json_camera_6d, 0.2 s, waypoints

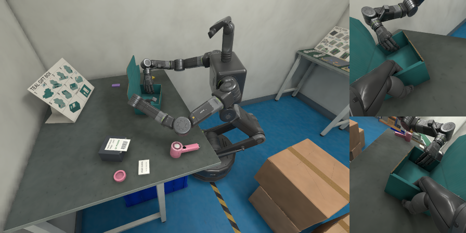R -176 -202 1304, 18 75 64, 1 65 -76, 5, tips 17 37 124, 20 56 125, 4 58 124, -13 57 121, -28 58 109. L -170 -35 1124, 20 67 72, 2 73 -68, 4, tips 15 -32 124, 22 -51 126, 4 -52 125, -12 -53 121, -27 -55 109. Base. Camera 1569, 2 -73 -68
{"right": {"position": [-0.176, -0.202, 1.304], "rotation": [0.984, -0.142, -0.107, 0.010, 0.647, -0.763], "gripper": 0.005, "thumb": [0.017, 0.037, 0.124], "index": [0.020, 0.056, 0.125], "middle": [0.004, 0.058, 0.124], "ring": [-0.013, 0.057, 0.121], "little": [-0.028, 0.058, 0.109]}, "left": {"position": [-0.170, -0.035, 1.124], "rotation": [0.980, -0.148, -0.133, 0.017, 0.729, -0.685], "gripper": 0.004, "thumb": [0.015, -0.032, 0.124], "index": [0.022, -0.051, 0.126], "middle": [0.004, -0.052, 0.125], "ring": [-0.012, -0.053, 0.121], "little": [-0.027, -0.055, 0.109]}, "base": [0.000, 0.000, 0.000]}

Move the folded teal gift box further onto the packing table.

{"right": {"position": [-0.180, -0.202, 1.304], "rotation": [0.984, -0.139, -0.111, 0.005, 0.646, -0.763], "gripper": 0.000, "thumb": [0.020, 0.054, 0.117], "index": [0.020, 0.046, 0.121], "middle": [0.004, 0.056, 0.123], "ring": [-0.012, 0.055, 0.120], "little": [-0.027, 0.059, 0.109]}, "left": {"position": [-0.173, -0.035, 1.125], "rotation": [0.980, -0.149, -0.132, 0.018, 0.729, -0.684], "gripper": 0.000, "thumb": [0.015, -0.055, 0.115], "index": [0.020, -0.038, 0.121], "middle": [0.004, -0.048, 0.123], "ring": [-0.012, -0.050, 0.119], "little": [-0.027, -0.054, 0.109]}, "base": [0.000, 0.000, 0.000]}
